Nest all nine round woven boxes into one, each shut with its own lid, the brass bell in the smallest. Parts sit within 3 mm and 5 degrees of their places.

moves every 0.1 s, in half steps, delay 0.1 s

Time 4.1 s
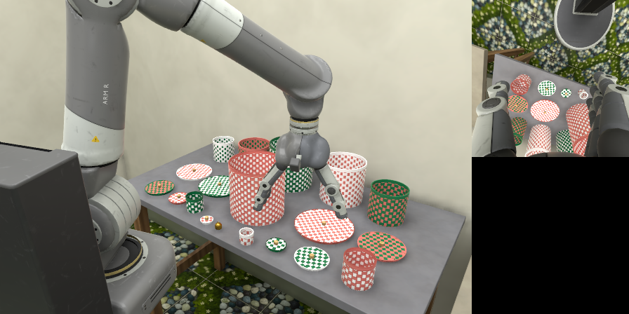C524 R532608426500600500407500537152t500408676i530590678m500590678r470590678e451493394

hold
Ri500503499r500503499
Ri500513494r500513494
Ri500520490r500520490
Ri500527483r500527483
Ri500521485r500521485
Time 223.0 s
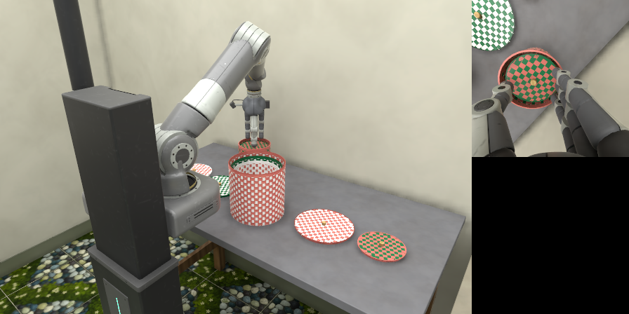C524 R516637621501599511507489599082t500415676i530511689m500520691r470512689e509531522

R502510501
hold
hold
R500500500
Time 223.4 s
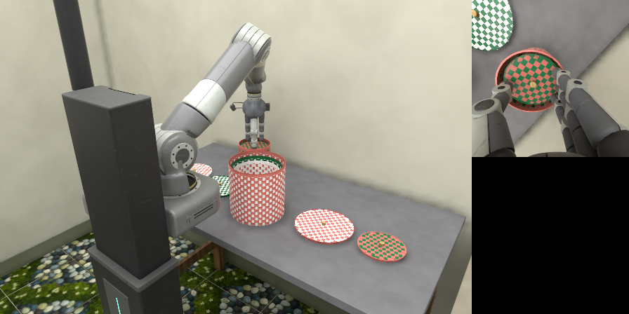C524 R516639621501599511507488599082t500415676i530511689m500520691r470512689e509532522

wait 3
Rt500501502
Rt500500502
Rt500499501
Rt500495499
Rt500493498
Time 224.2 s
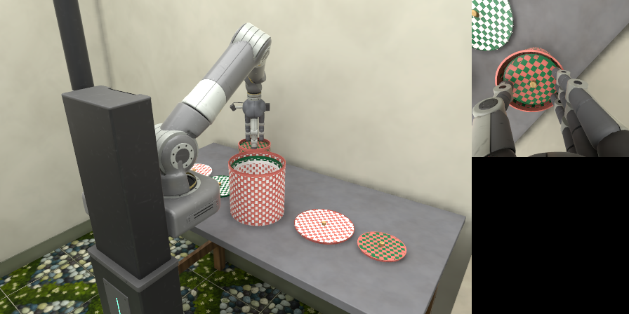C524 R516639621501599512507488599083t500414677i530511689m500520691r470512689e509532522

Rt500493498
Rt500493498
Rt500491496
Rt500487493
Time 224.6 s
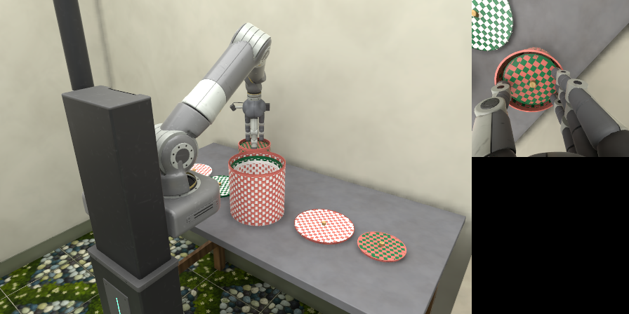C524 R516639621501599512507488599088t500409677i530510689m500520691r470510689e509532522

Rt500481489
Rt500479487i499504501r501503501
R501500498498500499500t500479487i498506501r501505501
Ri498508502r502507502
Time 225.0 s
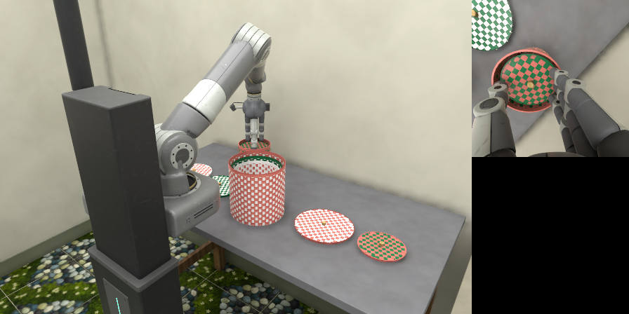C524 R516639621501599512507488599088t500404674i530505687m500515690r470505688e509532522

hold
hold
hold
hold
hold
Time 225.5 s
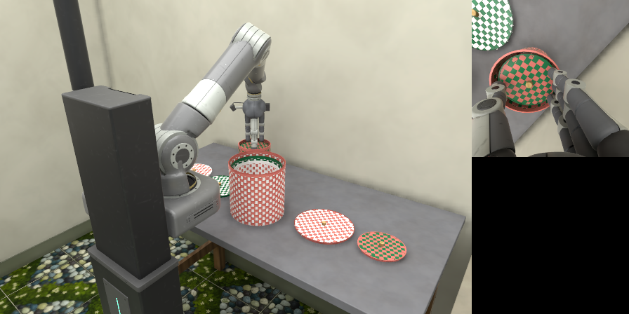C524 R516639621501599512507488599087t500402673i530503687m500513689r470504687e509532522

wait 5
R500492500
R498484499
R498482499
R500484500
R502488501
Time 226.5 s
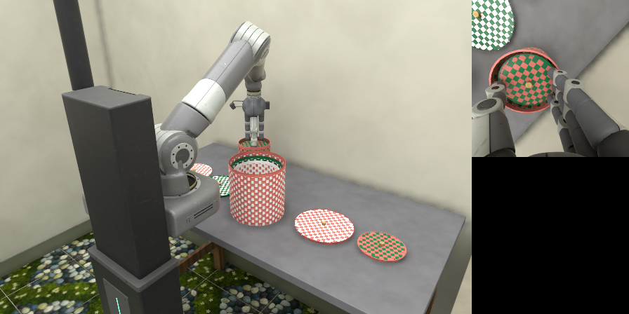C524 R516636620501599511507489599087t500402673i530503687m500513689r470503687e508530521

R500492500
hold
hold
hold
